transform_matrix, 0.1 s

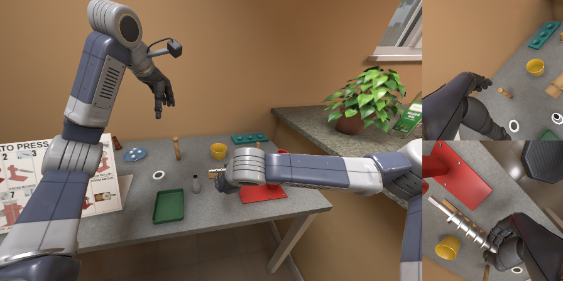R 506 -7 151, 90 32 -31, -29 -12 -95, 20, tips 16 29 124, 21 65 126, 4 64 125, -13 61 122, -28 60 109. L 562 211 362, 0 0 -100, -100 0 0, 96, tips 15 12 123, 21 -106 124, 4 -106 125, -13 -107 122, -28 -104 102. Base. Camera 123 10 528, 84 9 -54, 11 -99 0
right matrix: 0.338 -0.285 0.897 0.506 -0.941 -0.120 0.316 -0.007 0.018 -0.951 -0.309 0.151; gripper: 0.020; thumb: 0.016 0.029 0.124; index: 0.021 0.065 0.126; middle: 0.004 0.064 0.125; ring: -0.013 0.061 0.122; little: -0.028 0.060 0.109
left matrix: 0.000 -1.000 -0.002 0.562 -1.000 0.000 0.000 0.211 0.000 0.002 -1.000 0.362; gripper: 0.096; thumb: 0.015 0.012 0.123; index: 0.021 -0.106 0.124; middle: 0.004 -0.106 0.125; ring: -0.013 -0.107 0.122; little: -0.028 -0.104 0.102
base: 0.000 0.000 0.000

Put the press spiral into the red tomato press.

right matrix: 0.363 -0.315 0.877 0.510 -0.932 -0.136 0.336 -0.020 0.013 -0.939 -0.343 0.152; gripper: 0.005; thumb: 0.015 0.054 0.115; index: 0.021 0.049 0.120; middle: 0.004 0.057 0.123; ring: -0.012 0.057 0.121
left matrix: 0.000 -1.000 -0.001 0.562 -1.000 0.000 -0.001 0.211 0.001 0.001 -1.000 0.363
